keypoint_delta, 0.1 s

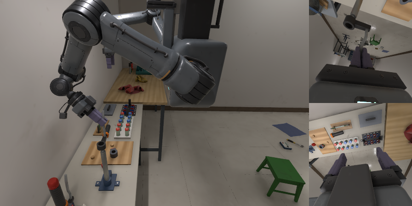R -301 279 1139, 0 100 0, -3 0 100, 94. L -207 383 572, 71 70 -8, -3 14 99, 9. Base. Camera 1487, 1 45 89, 100 -3 0

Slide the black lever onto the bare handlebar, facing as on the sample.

R500500500 L500501500501499492500501509 B500500500
